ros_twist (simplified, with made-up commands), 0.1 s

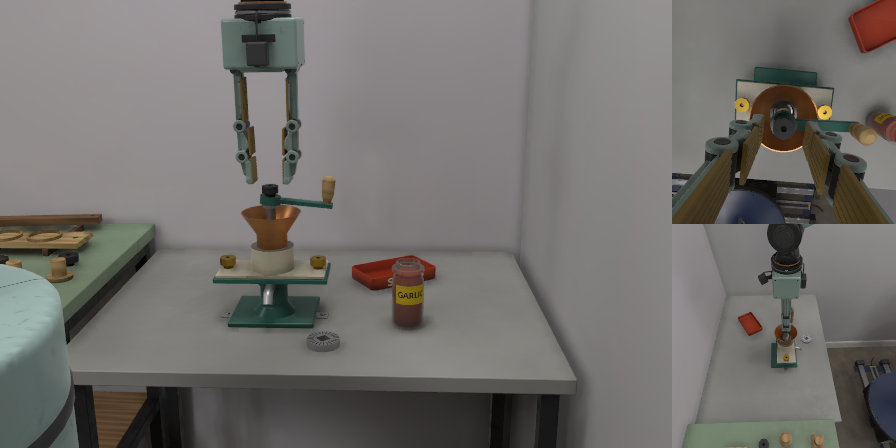R 444 -683 264, -1 0 -100, -74 -67 1, 48. Base. Camera -550 45 512, 72 -64 -27, -66 -75 -1

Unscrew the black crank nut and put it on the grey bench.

twist: {linear: {x: 0.000, y: 0.000, z: -0.048}, angular: {x: 0.00, y: 0.00, z: 0.00}}
gripper: {position: 0.048}
cmd_vel: {linear: {x: 0.000, y: 0.000}, angular: {z: 0.00}}
